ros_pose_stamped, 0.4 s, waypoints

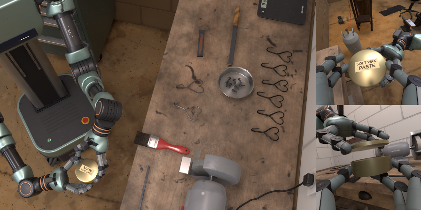R 665 32 99, 33 90 28, 94 -30 -14, 51, tips 0 -38 145, 12 51 146, -12 10 141. L 670 37 155, 37 -67 -65, -92 -38 -13, 79, tips 0 44 145, 12 -58 146, -12 -48 148. Camera 1075 105 1386, -36 20 -91, 51 86 -2
right_pose: {position: {x: 0.6649, y: 0.0325, z: 0.0993}, orientation: {x: -0.516, y: -0.308, z: -0.621, w: 0.504}}
right_gripper: {position: 0.0515}
right_thumb: {thumb_x: 0.0000, thumb_y: -0.0382, thumb_z: 0.1448}
right_index: {index_x: 0.0115, index_y: 0.0511, index_z: 0.1460}
right_middle: {middle_x: -0.0115, middle_y: 0.0098, middle_z: 0.1413}
left_pose: {position: {x: 0.6698, y: 0.0367, z: 0.1549}, orientation: {x: 0.740, y: -0.525, z: 0.378, w: 0.183}}
left_gripper: {position: 0.0793}
left_thumb: {thumb_x: 0.0000, thumb_y: 0.0436, thumb_z: 0.1453}
left_index: {index_x: 0.0115, index_y: -0.0576, index_z: 0.1465}
left_middle: {middle_x: -0.0115, middle_y: -0.0480, middle_z: 0.1475}

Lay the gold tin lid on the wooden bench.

right_pose: {position: {x: 0.6646, y: 0.0325, z: 0.0994}, orientation: {x: -0.515, y: -0.308, z: -0.621, w: 0.504}}
right_gripper: {position: 0.0363}
right_thumb: {thumb_x: 0.0000, thumb_y: -0.0146, thumb_z: 0.1389}
right_index: {index_x: 0.0115, index_y: 0.0178, index_z: 0.1421}
right_middle: {middle_x: -0.0115, middle_y: 0.0099, middle_z: 0.1412}
left_pose: {position: {x: 0.6698, y: 0.0364, z: 0.1607}, orientation: {x: 0.741, y: -0.525, z: 0.378, w: 0.183}}
left_gripper: {position: 0.0642}
left_thumb: {thumb_x: 0.0000, thumb_y: 0.0256, thumb_z: 0.1420}
left_index: {index_x: 0.0115, index_y: -0.0572, index_z: 0.1465}
left_middle: {middle_x: -0.0115, middle_y: -0.0206, middle_z: 0.1445}
